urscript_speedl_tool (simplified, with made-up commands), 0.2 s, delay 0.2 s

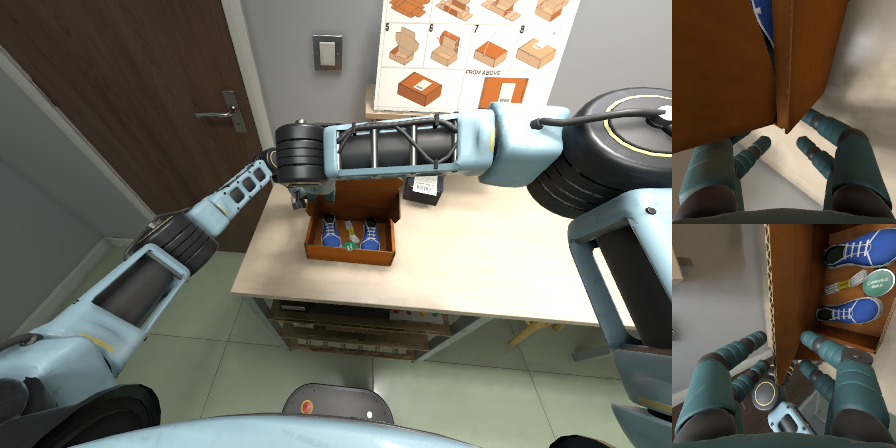R -24 317 406, 8 70 71, -8 72 -69, 34, tips 19 -25 131, 19 25 131, -19 25 131, -19 -25 131. L -46 522 544, 59 79 18, -81 58 9, 29, tips 19 23 131, 19 -23 131, -19 -23 131, -19 22 131. Base. Camera 575, 0 76 64, 100 0 0

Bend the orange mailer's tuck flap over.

right: speedl(in_tool([0.000, 0.000, 0.000, 0.00, 0.00, 0.00]), a=5)
right: rq_move(200)
right: set_thumb([0.000, 0.005, 0.000])
right: set_index([0.000, 0.000, 0.000])
right: set_middle([0.000, -0.005, 0.000])
right: set_ring([0.000, 0.006, 0.000])
left: speedl(in_tool([0.000, 0.000, 0.000, 0.00, 0.00, 0.00]), a=5)
left: rq_move(188)
left: set_thumb([0.000, 0.000, 0.000])
left: set_index([0.000, 0.000, 0.000])
left: set_middle([0.000, 0.000, 0.000])
left: set_ring([0.000, 0.000, 0.000])
set_base([0.000, 0.000, 0.00])
